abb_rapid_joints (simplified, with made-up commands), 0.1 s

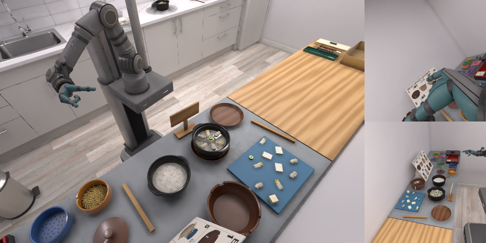R joints 64 9 -22 117 99 83 -42, 308 -337 350, 86 51 -7, 51 -85 9, 61, tips 13 -11 103, 13 89 104, 5 37 62. Torso joints 568. Base. Camera 889 -458 727, -49 48 -72, 73 68 -5
MoveAbsJ [63.6,9.0,-22.1,116.9,98.7,83.0,-42.0], v10, fine, tool0;
g_MoveTo 60.7;
Set_thumb [12.7,-10.6,103.2];
Set_index [13.2,88.8,103.9];
Set_middle [5.3,36.6,62.2];
Set_torso [568.1];
Set_base [0.0,0.0,0.0];

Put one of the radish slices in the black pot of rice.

MoveAbsJ [63.6,8.9,-22.1,116.9,98.7,83.1,-42.0], v300, fine, tool0;
g_MoveTo 60.8;
Set_thumb [12.6,-10.3,103.3];
Set_index [13.8,89.0,104.3];
Set_middle [5.3,36.6,62.1];
Set_base [56.5,20.1,-2.4];
